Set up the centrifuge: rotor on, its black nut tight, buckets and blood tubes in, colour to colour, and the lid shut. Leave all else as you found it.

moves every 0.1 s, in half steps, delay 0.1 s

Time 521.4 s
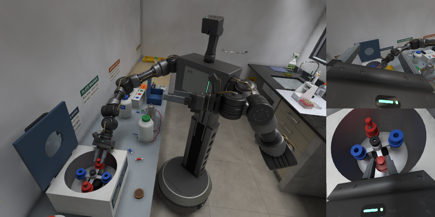C533 R423694400482570431403500525030e443629508 L511574386407507536536532587110e616616357

R490426564502514499500
R483442593502520499500
R481462609501524496500e470476595
R482482620501526496500e477484600
R481490622503526497500e482482597
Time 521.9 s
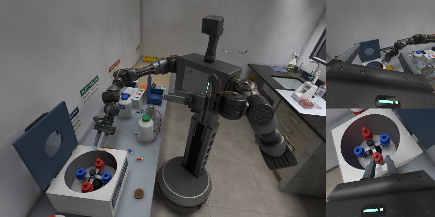C533 R420678416474570434407501538030e435621524 L511574386407507536536532587110e616616357

R481496622503526497500
R481496622503528497500
R481498622503528497500
R480498625503528497500
R481498624503526497500
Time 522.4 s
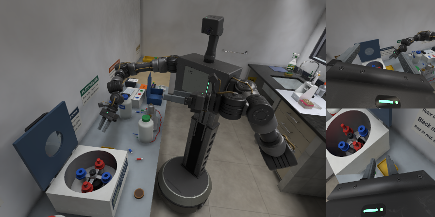C533 R416676446461572443419502558030e432618548 L511574386407507536536532587110e616616357

R481498624503526497500
R481498624503528497500
R483498622503528497500
R483496622501526496500
R483496622501526496500
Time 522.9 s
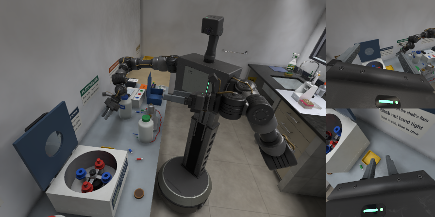C533 R411675477451574454434503575030e435613571 L511574386407507536536532587110e616616357

R482496626503528497500
R481496622503528497500
R481496622503528497500
R483496622503526497500
R486496621503526497500
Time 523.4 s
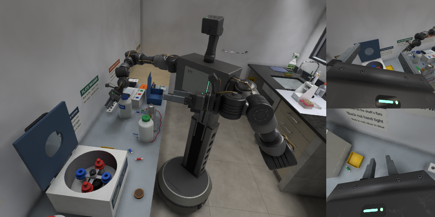C533 R406674511443577469456503590030e446605595 L511574386407507536536532587110e616616357

R483496624503528497500
R483496624503528497500
R483496624502526499500
R485496623502526499500 L500500500
R485496623503526497500e552470550
